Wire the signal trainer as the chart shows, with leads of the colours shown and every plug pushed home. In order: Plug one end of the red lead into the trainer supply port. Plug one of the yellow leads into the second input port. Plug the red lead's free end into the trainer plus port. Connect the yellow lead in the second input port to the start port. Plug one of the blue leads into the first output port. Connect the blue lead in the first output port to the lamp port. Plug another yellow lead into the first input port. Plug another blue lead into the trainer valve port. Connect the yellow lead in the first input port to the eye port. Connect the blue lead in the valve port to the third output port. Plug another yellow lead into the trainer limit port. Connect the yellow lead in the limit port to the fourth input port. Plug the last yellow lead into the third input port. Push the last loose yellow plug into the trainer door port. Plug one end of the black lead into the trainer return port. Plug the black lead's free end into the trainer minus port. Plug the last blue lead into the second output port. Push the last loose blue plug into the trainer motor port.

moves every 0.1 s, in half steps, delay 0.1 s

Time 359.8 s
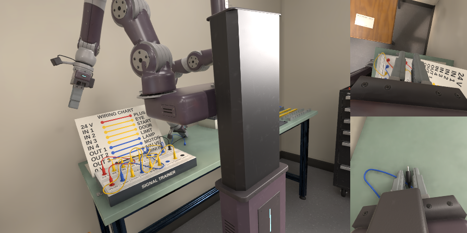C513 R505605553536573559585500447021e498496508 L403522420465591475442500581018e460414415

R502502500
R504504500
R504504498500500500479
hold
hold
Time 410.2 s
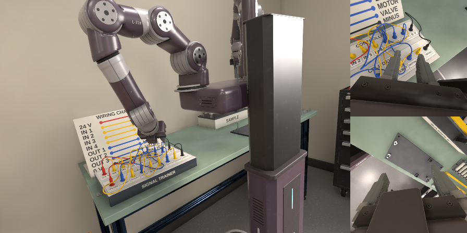C513 R598522558500600501517499599094e593418506 L473564436512566574599500485051e455459385

L437420518463554510535
L435420514461550516500
L431422512462548522500
L429424511462544526500
L429426511465538531500
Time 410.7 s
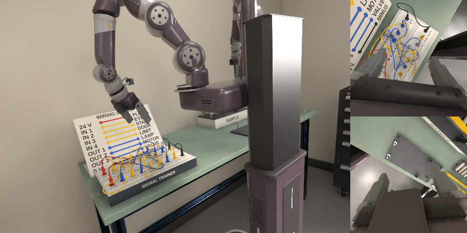C513 R598522559500600501517500599094e593418506 L456544440530588536580497441094e463428421

L427426513469534537500
L427426513472530541500
L443442509479522534500
L462460506488514523500
L480480502495506511500
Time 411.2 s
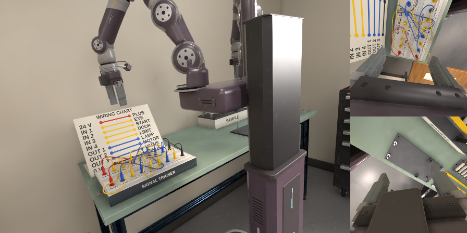C513 R598522559500600500517500599094e593418506 L437525443505600503560499420094e481417431

L494494501498502504500
hold
hold
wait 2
R502500500 L502500496
L504500496
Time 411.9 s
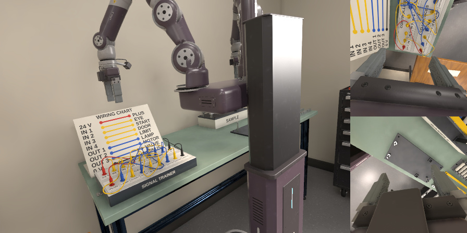C513 R598522559500600500517500599094e593418507 L435523444499600500558500419094e483417432

R502500500
hold
hold
hold
hold
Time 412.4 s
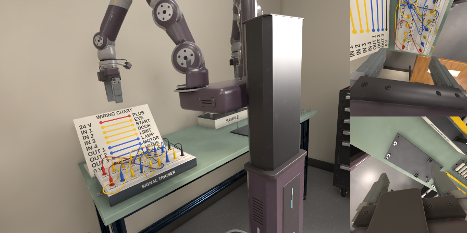C513 R598522559500600500517500599094e593419507 L435523443499600500558500419094e483416432

hold
hold
hold
hold
hold
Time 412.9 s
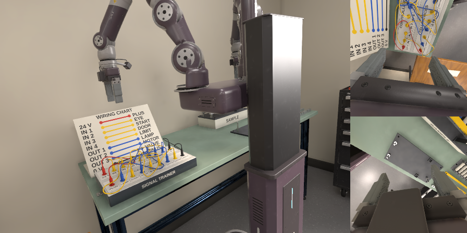C513 R598522559500600500517500599094e593419507 L435523443499600500558500419094e483416432

done
